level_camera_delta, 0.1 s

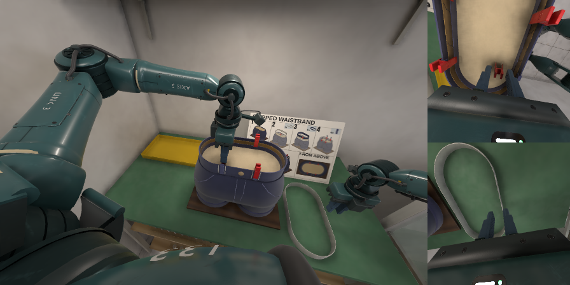R 434 512 238, 0 100 0, 97 0 -22, 20. L 36 330 332, -1 100 0, -22 0 -98, 32. Base. Head 25 40. Camera 610, 0 64 77, 100 0 0

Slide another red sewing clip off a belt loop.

R500500500 L500495500500500500500 B500500500 E499500
